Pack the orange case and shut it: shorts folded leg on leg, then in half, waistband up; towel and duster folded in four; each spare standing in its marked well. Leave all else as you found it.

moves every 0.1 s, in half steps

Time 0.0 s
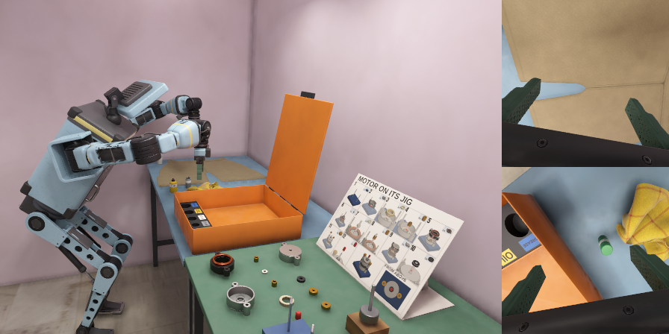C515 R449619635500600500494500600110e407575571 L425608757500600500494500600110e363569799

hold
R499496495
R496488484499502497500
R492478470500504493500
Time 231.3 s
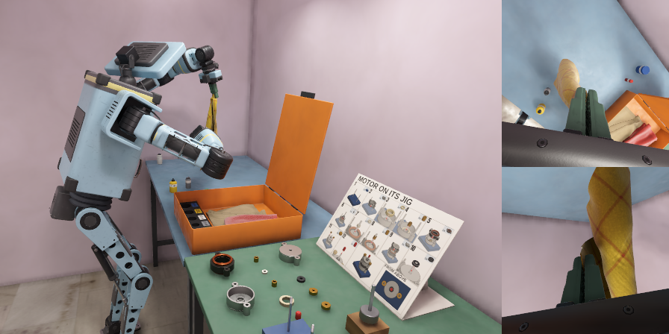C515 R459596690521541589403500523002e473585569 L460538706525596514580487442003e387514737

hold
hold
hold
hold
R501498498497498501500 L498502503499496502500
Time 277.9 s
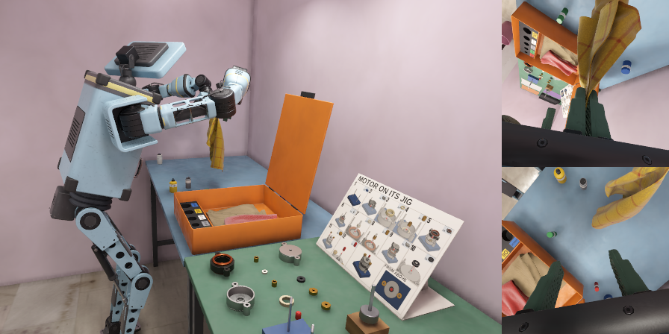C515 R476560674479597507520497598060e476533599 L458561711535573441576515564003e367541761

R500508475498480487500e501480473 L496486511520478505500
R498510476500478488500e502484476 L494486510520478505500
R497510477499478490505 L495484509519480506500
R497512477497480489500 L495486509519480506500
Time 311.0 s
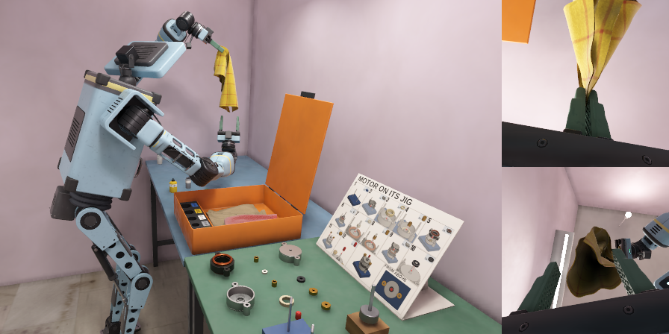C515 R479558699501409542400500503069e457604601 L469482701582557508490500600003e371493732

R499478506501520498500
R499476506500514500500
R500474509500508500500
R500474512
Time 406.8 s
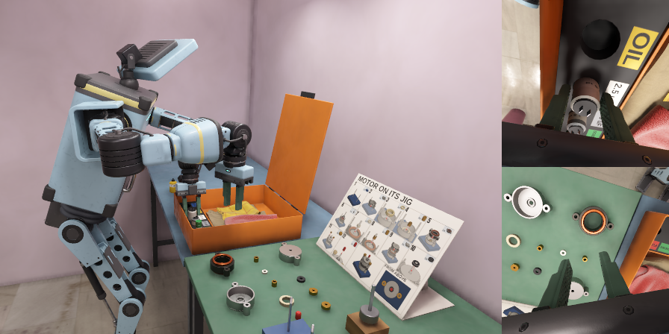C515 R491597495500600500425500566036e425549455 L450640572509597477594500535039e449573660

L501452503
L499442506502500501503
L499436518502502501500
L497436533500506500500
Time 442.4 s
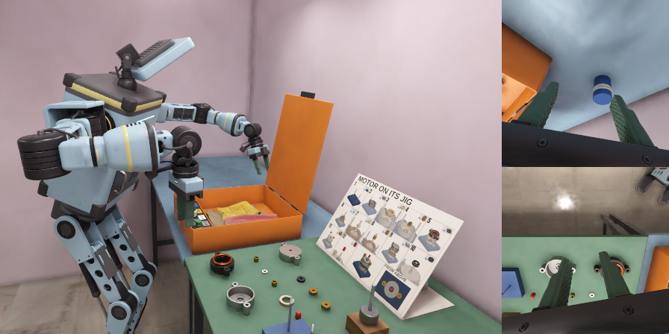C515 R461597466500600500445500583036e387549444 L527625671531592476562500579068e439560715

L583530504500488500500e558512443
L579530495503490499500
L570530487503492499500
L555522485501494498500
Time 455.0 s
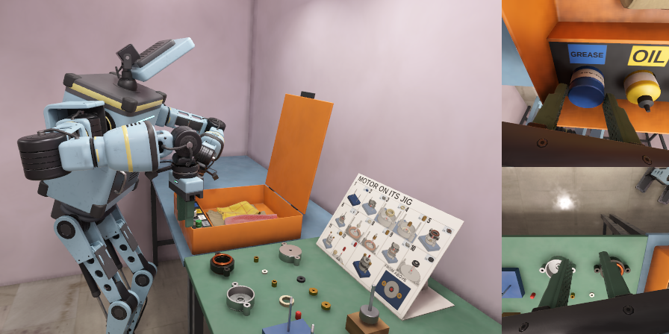C515 R461597466500600500445500583036e387549444 L436637603462592495513500401048e461574682

L503438502
L508426509501492503500
L514420520500484504500
L522424533499480506500e485456551
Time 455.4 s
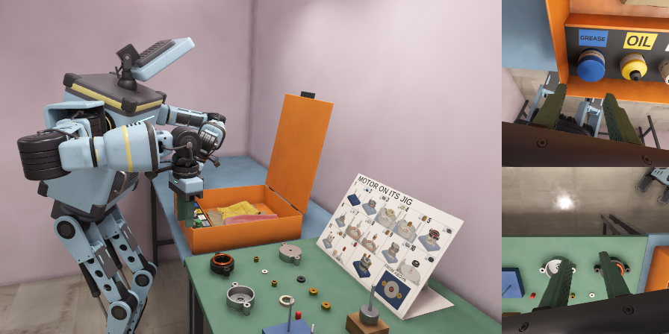C515 R461597466500600500445500583036e387549444 L438621605462592492519500402048e461566686

L527432541498478508500e476458562
L531442543494474510500
L532450541491472511500
L532456541490472513500
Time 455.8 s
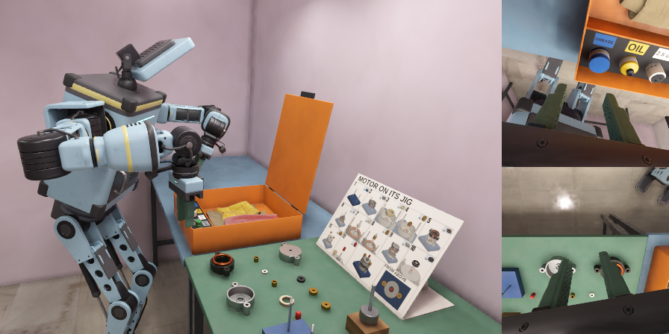C515 R461597466500600500445500583036e387549444 L445608614458589481538497407048e454560700

L535460540490472513500
L536464541491472511500
L537466544491474511500
L539466545490472510500
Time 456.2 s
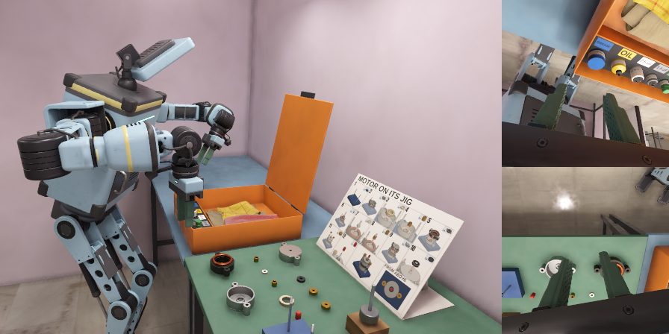C515 R461597466500600500445500583036e387549444 L451601622457584467554495416048e444558712

L540468543490472510500
L540470543490472510500
L542470543490472510500
L543472541490472513500e467488525
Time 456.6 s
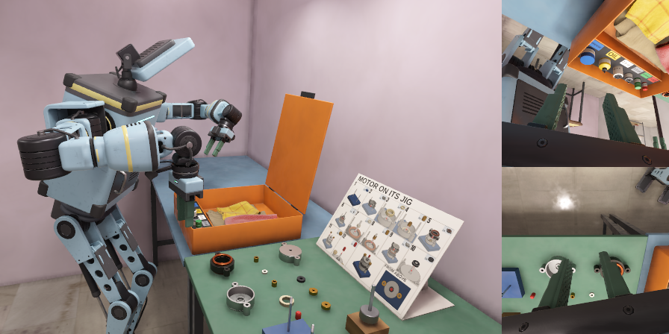C515 R461597466500600500445500583036e387549444 L461593633459576450573494432048e435556719

L544472539490472513500
L547472538490472510500
L547472538490472510503
L547472534491472511500
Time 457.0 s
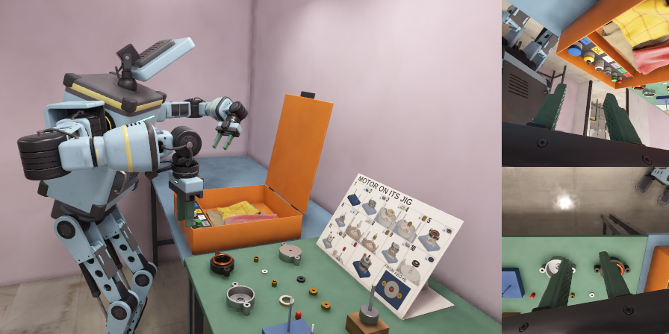C515 R461597466500600500445500583036e387549444 L471587642465569436586496449051e430555723

L549470530491472511500
L550470526488474509500
L551468524486474508500
L552466523484474507500
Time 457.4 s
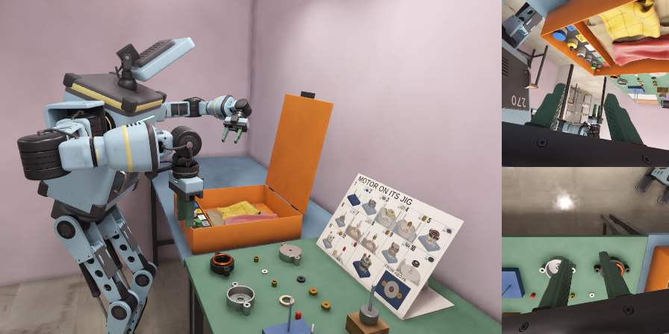C515 R461597466500600500445500583036e387549444 L482580648474561425595499467051e428554724

L553466521480476507500
L551466520478478506500
L551464520477478503500
L554466519479476504500e500496500
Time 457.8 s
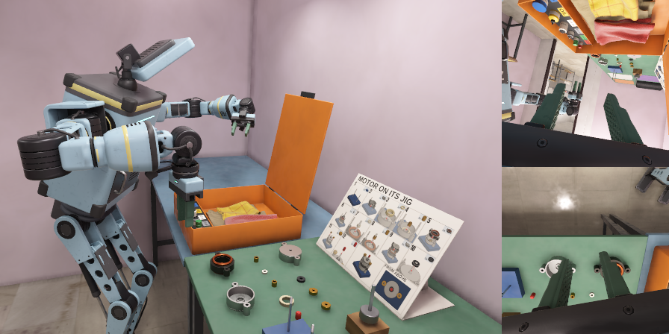C515 R461597466500600500445500583036e387549444 L493573652486547413599500484051e428555724

L554466519479476504500
L555464520479476504500
L554466522478478506500
L554466522476478505500
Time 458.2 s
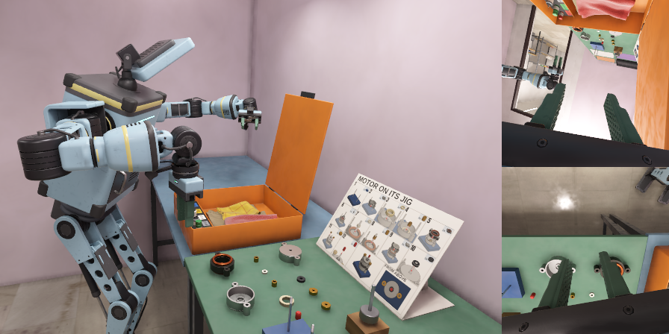C515 R461597466500600500445500583036e387549444 L505565657501532405600502502051e430555723

L555466520477476503500e508520493
L555466520479476504500e509526492
L554468522478478506500e514528487
L555466520478476506500e514526487
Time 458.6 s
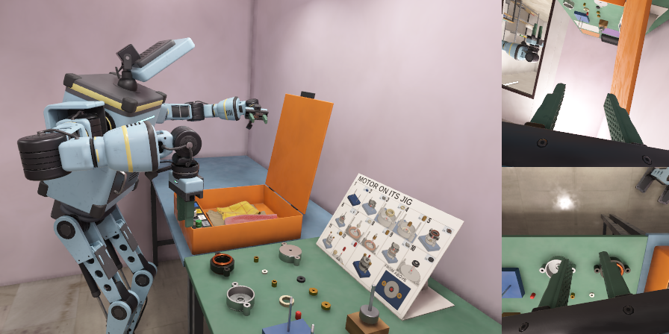C515 R461597466500600500445500583036e387549444 L517558662516517403598507518051e432560721

L555466520479476504500e512526486
L551470520480478502500e515524486
L544474516482482503500e512520486
L533482512486486504500e510514490
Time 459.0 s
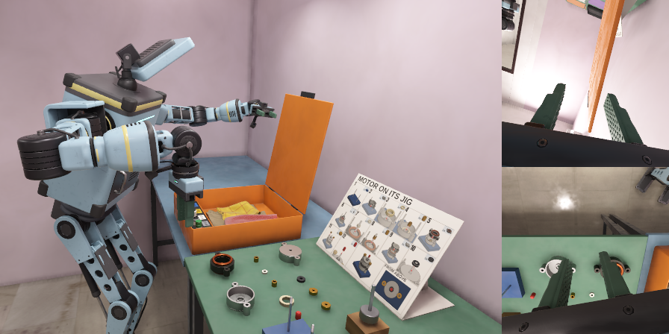C515 R461597466500600500445500583036e387549444 L527551666531504405594514531051e435565718

L523488508492490502500e507512492
L511492504
L504498500
L500498500498500499500
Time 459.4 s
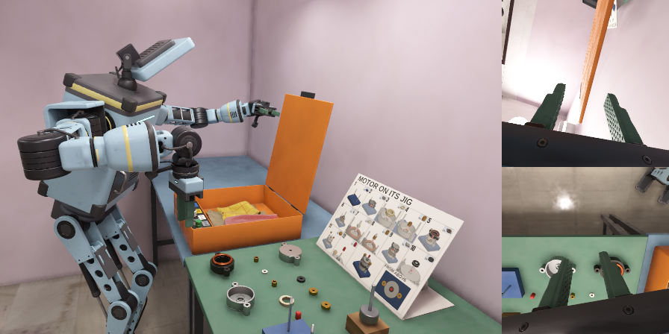C515 R461597466500600500445500583036e387549444 L531549667535501406592516535051e437566716

hold
L500502500500500500500
hold
L500500500
hold
L500500500500500500497
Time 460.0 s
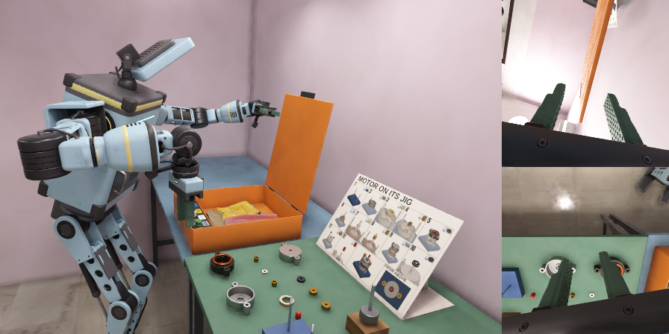C515 R461597466500600500445500583036e387549444 L531549667535500406592516535051e436566716

L505500496
L510502487500500500497
L516504479499500502500e517514482
L520504472499500502496e523520476
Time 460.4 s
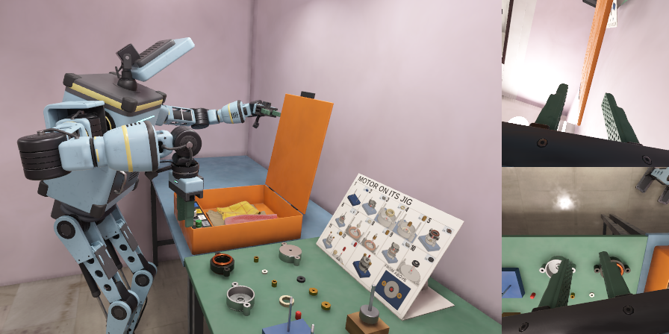C515 R461597466500600500445500583036e387549444 L533549665535500406592516535045e439568714

L522504466e526520471
L522500462499500502495e526516471
L519500458e522510473
L518502457499500502496
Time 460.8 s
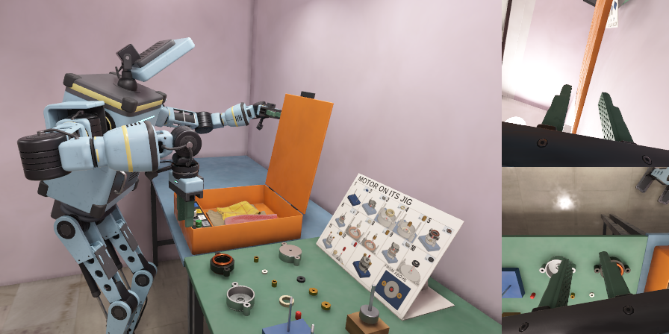C515 R461597466500600500445500583036e387549444 L537551657535500406592518535036e444571708

L516496461
L513502466
L509500473
L505500482
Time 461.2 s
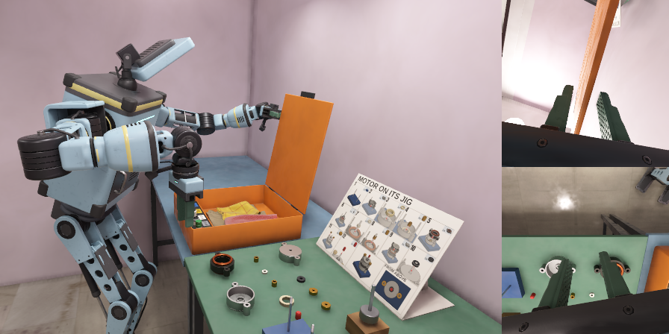C515 R461597466500600500445500583036e387549444 L540550649535500406592518534032e447572705

L503500490
L502500497500500500497
L500500500500500500497
hold
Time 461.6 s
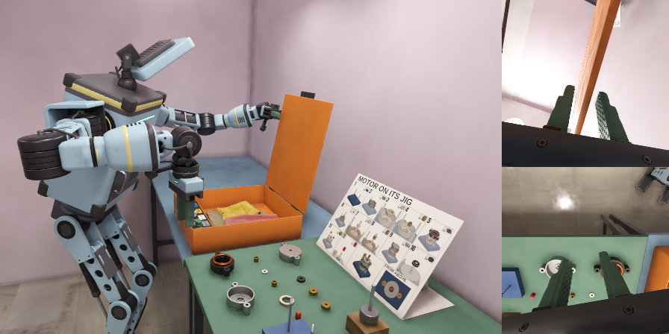C515 R461597466500600500445500583036e387549444 L540550648535500406592518534029e448572704

hold
hold
L502502501502500501484
hold
hold
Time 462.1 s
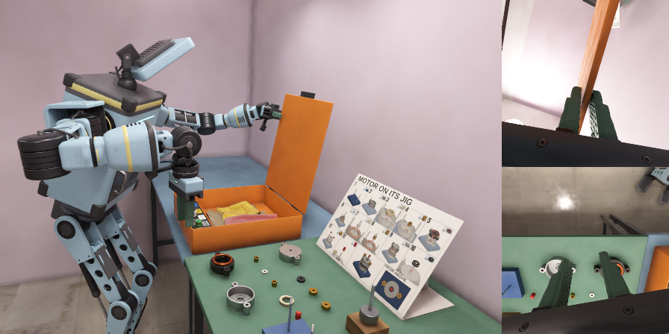C515 R461597466500600500445500583036e387549444 L541550648535500406592518535013e448571704

hold
hold
L494498499502498497500
L486498497501498494500
L476496493502500492500
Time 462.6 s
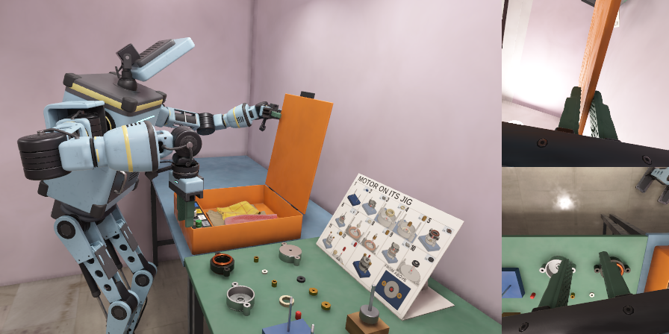C515 R461597466500600500445500583036e387549444 L539550648536500407592516536013e446572705

L471496490503500490500
L466494487502500488500
L460494486503500486500
L458496485506500485500e470502529
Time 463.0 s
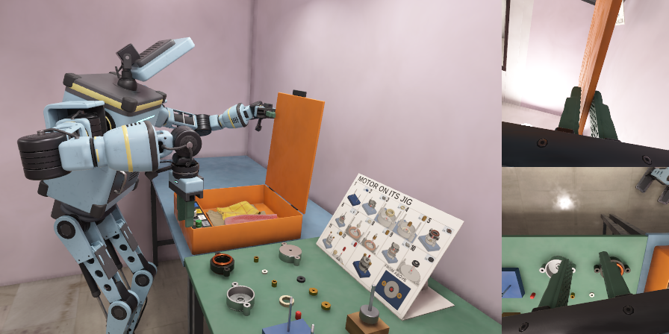C515 R461597466500600500445500583036e387549444 L532549645536500407593507536013e441574710

L460498486506500485500
L460500486505500487500
L460500486505500487500
L460502486504500484500
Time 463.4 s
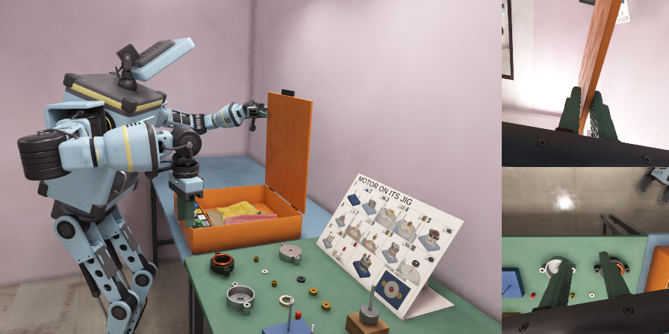C515 R461597466500600500445500583036e387549444 L523549642536500407593495536013e435575715

L458502485504500484500
L458504485505500487500
L460506486505502487500
L461508484506502485500e474498517
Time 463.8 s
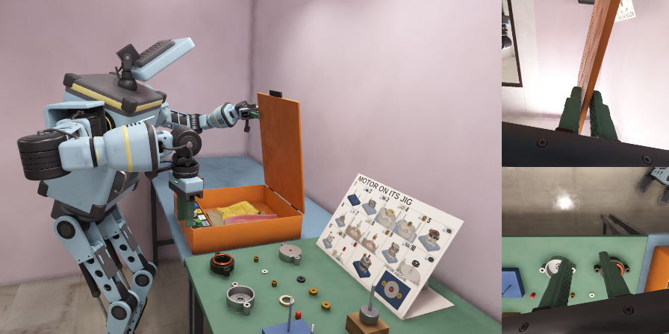C515 R461597466500600500445500583036e387549444 L514550638536500407592484536013e429576719

L461508484506500485500e471494518
L461508484505500487500e472498516
L460510486503500486500e473500515
L461514487503500486500
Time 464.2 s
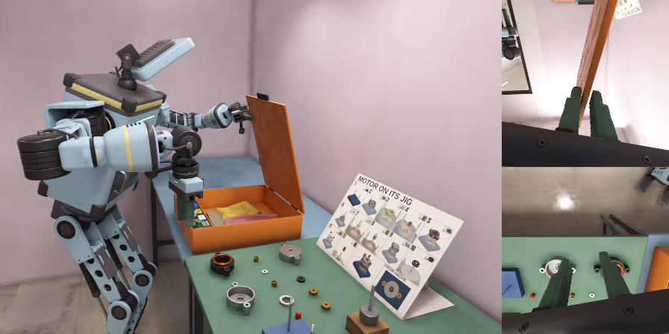C515 R461598466500600500445500583036e387549444 L506552635536500407590473535013e423575723

L461512487506500485500
L462514485506500485500
L462514485506500485500
L462516485505500487500
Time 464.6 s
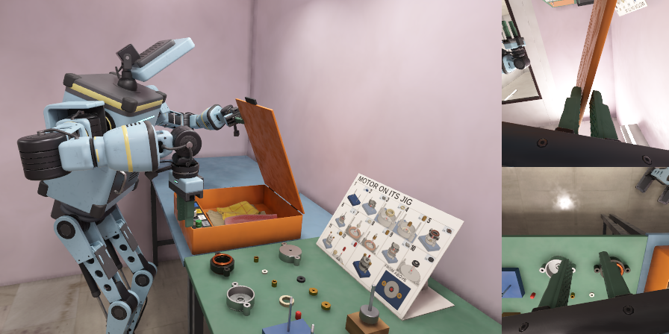C515 R461597466500600500445500583036e387549444 L497555632536500407586461533013e417575725

L463518488505500487500
L467518488505500487500
L473516491504500489500
L479510493502500492500
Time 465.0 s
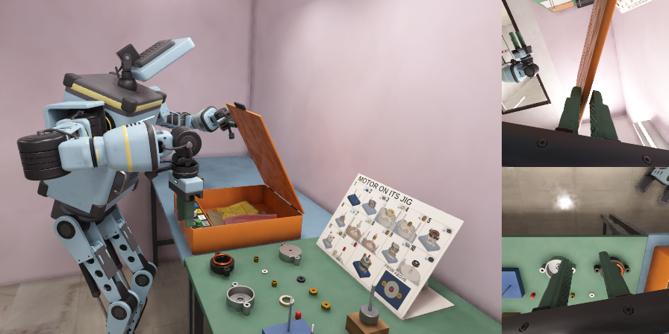C515 R461597466500600500445500583036e387549444 L490558629536500407582452532013e412576727

L485508494501500494500e491498504
Le496496502
L498502499
hold
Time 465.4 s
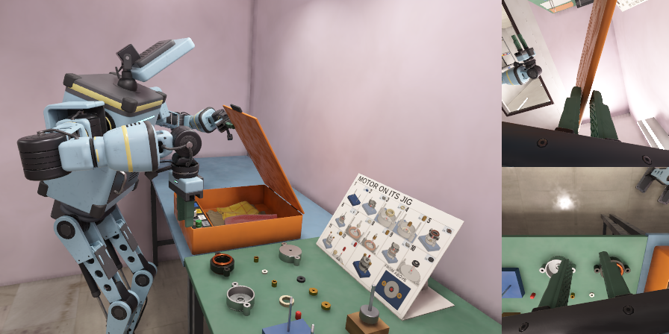C515 R461597466500600500445500583036e387549444 L488559628536500407580450531013e410575728

hold
L497504498501500498500
L490508497502500497500
L482512495504502493500
L477516492503502490500
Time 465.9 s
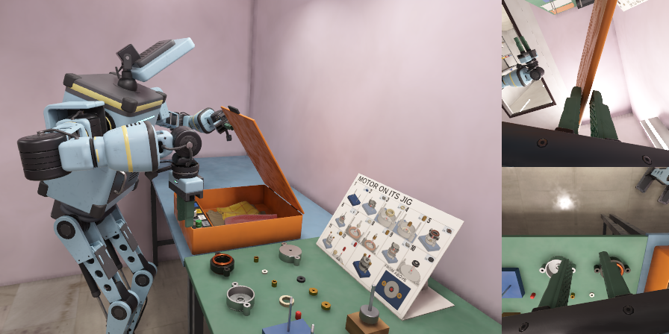C515 R461597466500600500445500583036e387549444 L486561628535500406579447530013e409576728

L474522490504500489500
L469524489505498487500
L467524488505500487500
L469526489505500487500
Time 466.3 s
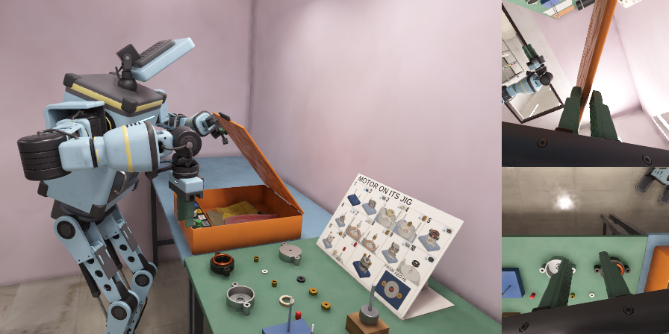C515 R461597466500600500445500583036e387549444 L480565625535500406575440528013e404578728

L469526489505500487500
L469528489505500487500e477512501
L472528489503500486500e478514499
L474530490504500484500e477518496
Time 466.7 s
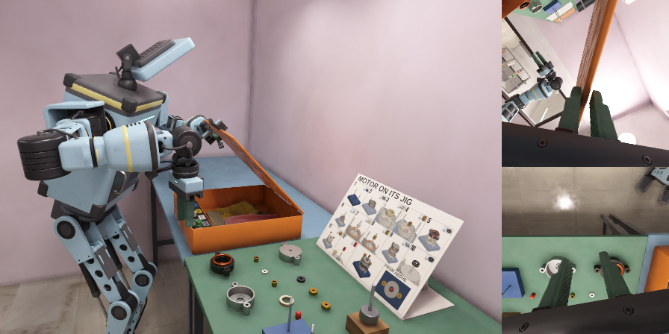C515 R461597466500600500445500583036e387549444 L473572623535500406567430525013e400581728

L474532490506500485500e475522495
L474532490505498487500
L474532490505500487500
L475532491505500487500
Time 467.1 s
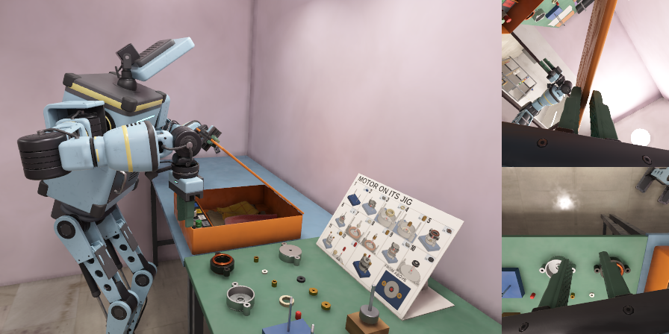C515 R461597466500600500445500583036e387549444 L467579620535500406559422522013e394586727

L475534491505500487500
L475534491505500487500
L477534492505500487500
L480536491505500487500e473526487
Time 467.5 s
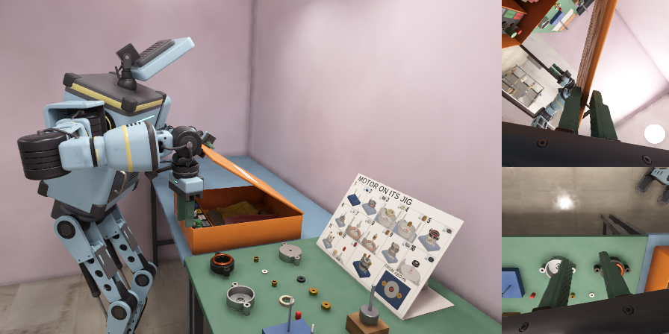C515 R461597466500600500445500583036e387549444 L462586618535500407551416519013e388593724

L480536491505500487500e472528484
L480536491505500487500e470530480
L482538492505500487500e468530479
L482538492506500485500e467530477
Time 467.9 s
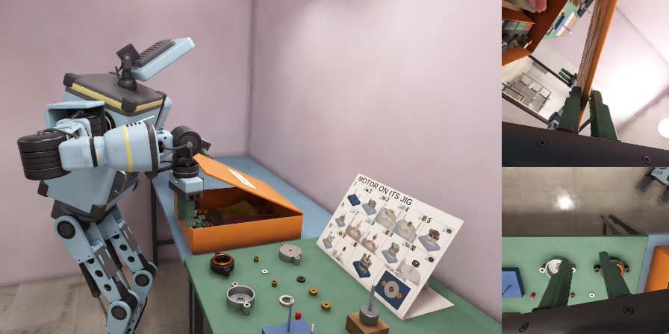C515 R461597466500600500445500583036e387549444 L457594617535500406542410515013e381599720

L483538493504500484500e466530474
L485538494503500486500
L485540494505500487500
L485540494505500487500
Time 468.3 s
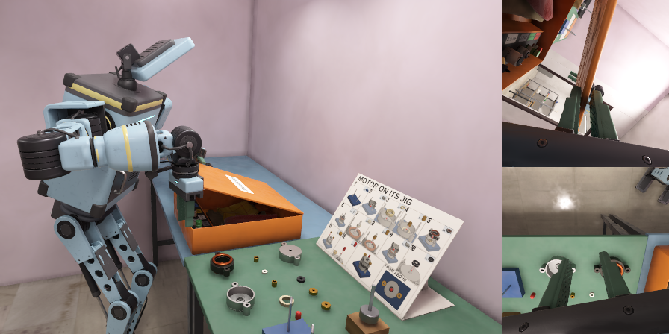C515 R461597466500600500445500583036e387549444 L454603615536500407532406512013e374605714

L487540495505500487500
L489540496505500487500
L490540494505500487500
L490540494505500487500e465532452
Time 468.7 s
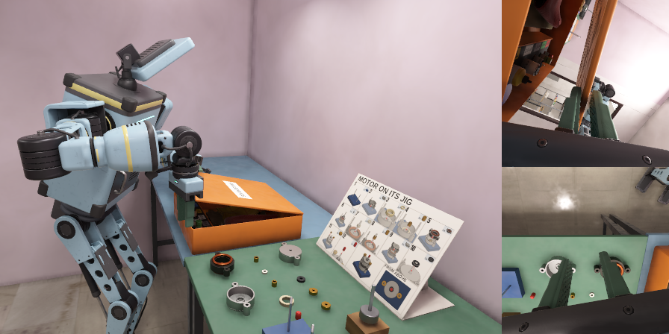C515 R461597466500600500445500583036e387549444 L451612614535500407522403508013e367610707

L491542495505500487500e460536440
L493542496505500487500e464532442
L495536497505500487500e476522457
L497532498504500489500e483518465
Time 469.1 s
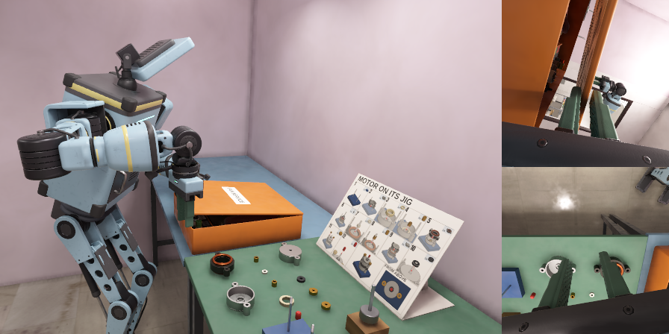C515 R461597466500600500445500583036e387549444 L450620614535501406512401504013e360617696

L497524498502500492500e481520457
L499516497500500496500e480522447
L499506497e487514463
L501502498
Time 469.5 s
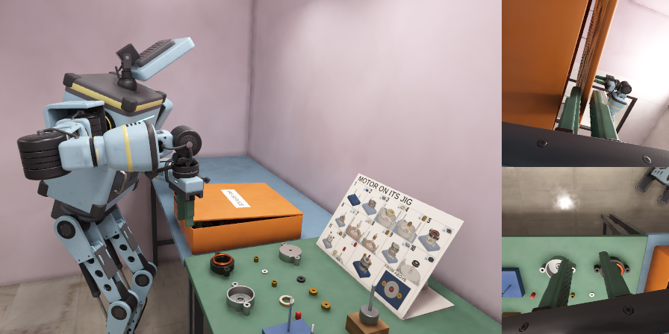C515 R461597466500600500445500583036e387549444 L449624614535500406507400503014e356620687

L500500500500500500500
hold
hold
hold
R499500513500500500503
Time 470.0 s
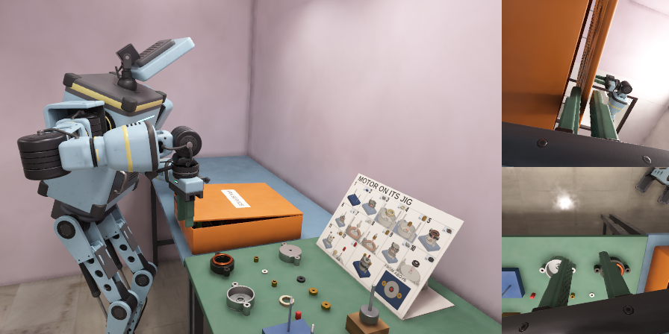C515 R461597466500600500445500583036e387549444 L449624614535500406507400502014e356621687

R498502529500502500510
R497504546500504500500
R495504562499504502509
R492504574499504502500
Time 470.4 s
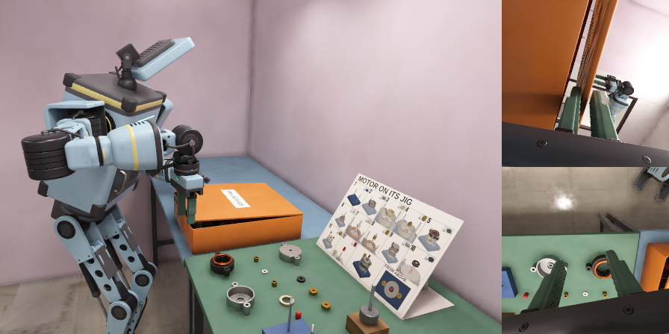C515 R460598475500600499447500585055e390549445 L449624614535500406507400502014e356621687

R492506583499506502508
R490508586500506500500
R487510587500506500509
R486510584501506503500e545496514
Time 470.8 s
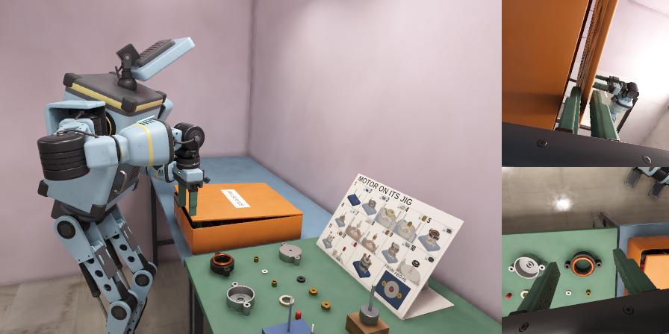C515 R457600494499600499451501587072e397550447 L449624614535500406507400502014e356621687

R485510586501506503509e548494516
R485510586499506502500e554498522
R484512585500506500508e553500524
R480514583502506501500
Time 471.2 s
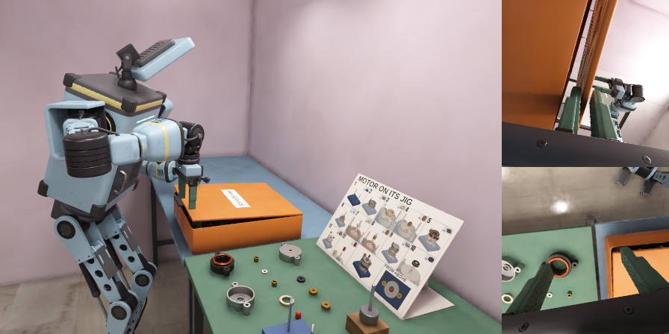C515 R454602512498600498455501589089e409549451 L449624614535500406507400503013e356621687

R478514582501506503505
R476512583499506502500
R475514585500506500505
R475514585502506501500
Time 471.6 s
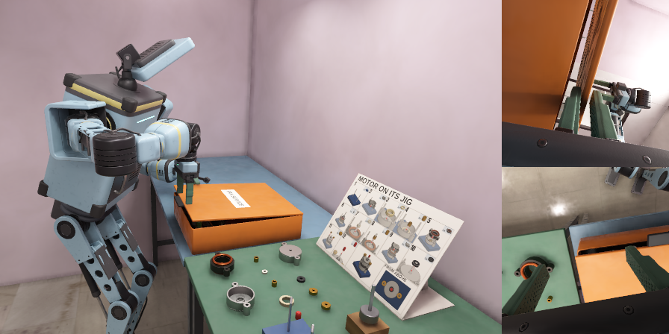C515 R449605530497600498459501591099e422550459 L449624613535500406507400502014e356621687

R473516584502504501506e563504555
R474518582500504500500e563504559
R475520580500506500505e561510567
R475524580501506503500e557516569
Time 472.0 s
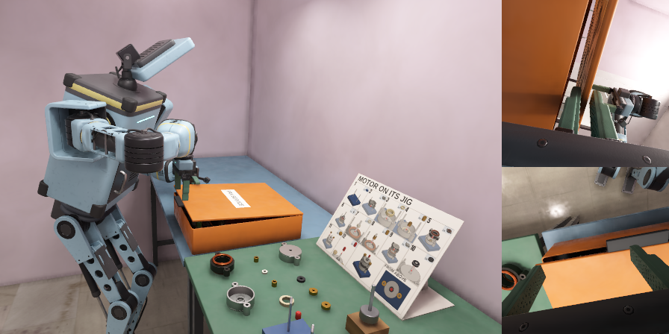C515 R443609548496600498463501593110e436552472 L449624613535500406507400502014e356621687

R474526577501504503500
R478530566
R483532555
R487530539
